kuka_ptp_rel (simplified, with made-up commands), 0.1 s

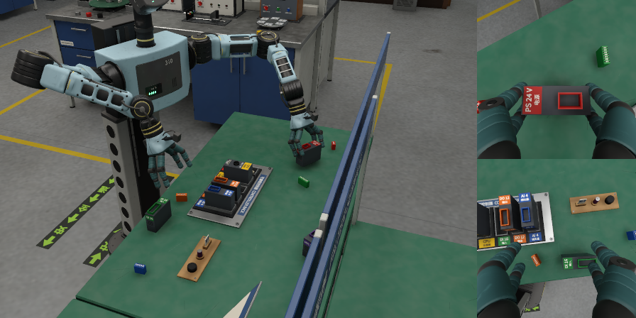R joints -22 125 21 131 94 -47 134, 450 -236 158, 39 11 -92, 26 -96 0, 102, tips 19 -60 131, 19 59 131, -19 59 131, -19 -59 131. L joints 91 62 -104 99 -108 52 -56, 581 287 65, 47 -9 -88, -19 -98 0, 83, tips 18 49 131, 19 -50 132, -19 -50 132, -19 49 132. Torso joints 647. Base. Camera 1375 -932 939, -58 61 -54, 73 68 -1

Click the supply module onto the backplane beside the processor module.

R: PTP_REL {A1 -0.02, A2 0.00, A3 -0.02, A4 0.01, A5 -0.05, A6 0.03, A7 0.03}
R: GRIP(102.7)
L: PTP_REL {A1 0.45, A2 0.11, A3 -0.09, A4 0.53, A5 0.43, A6 0.19, A7 -0.56}
L: GRIP(68.6)
